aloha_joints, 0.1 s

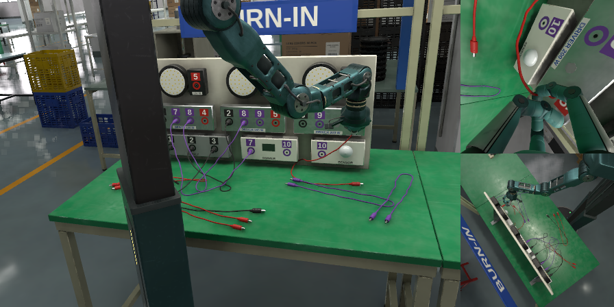R joints -12 35 67 3 -99 -39, 623 184 180, 43 55 -72, 45 56 70, 12, tips 0 30 106, 6 3 145, -6 3 145. Torso joints 800. Base. Camera -231 -895 676, 32 87 -39, 93 -37 -7
[-0.206, 0.611, 1.161, 0.050, -1.722, -0.686, 0.08, 0.000, 0.030, 0.106, 0.006, 0.003, 0.145, -0.006, 0.003, 0.145, 0.800, 0.000, 0.000, 0.000]

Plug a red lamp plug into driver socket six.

[-0.229, 0.656, 1.078, 0.049, -1.671, -0.668, 0.15, 0.000, 0.030, 0.106, -0.013, -0.007, 0.130, 0.012, -0.008, 0.131, 0.800, 0.000, 0.000, 0.000]
